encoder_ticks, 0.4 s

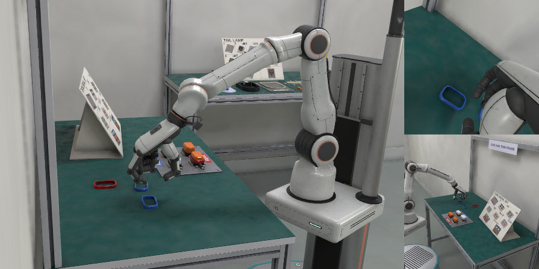R joints 24 5 113 -16 35 1, 578 -227 852, -8 3 -100, 87 -49 -8, 28, tips 23 32 154, 23 101 156, 8 62 105, -14 57 94, -31 55 84. Torso joints 341. Base. Camera 1451 838 1459, -67 -67 -31, -72 70 4
2326,2106,3328,1866,2449,2057,28,23,32,154,23,101,156,8,62,105,-14,57,94,-31,55,84,341,0,0,2048

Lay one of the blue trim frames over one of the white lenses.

2285,2174,3292,1821,2418,2149,28,23,32,154,23,101,156,8,62,105,-14,58,93,-30,55,84,341,0,0,2048
